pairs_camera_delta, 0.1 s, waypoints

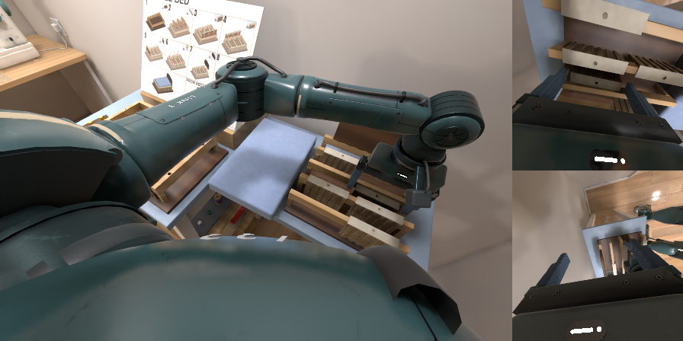R 490 -112 235, 0 62 78, -52 67 -53, 110. L 268 54 443, 4 59 81, -83 -43 35, 106. Base. Head 31 52. Camera 465, 0 -62 -78

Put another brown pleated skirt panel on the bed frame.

R: position x=+0 y=+0 z=+0 rotation rx=+0.6 ry=+0.2 rz=-0.3 | L: position x=+0 y=+2 z=+2 rotation rx=+0.0 ry=+0.0 rz=+0.0 | base forward=+0 left=+0 turn_left=+0.0 | head pan=-0.1 tilt=-0.2
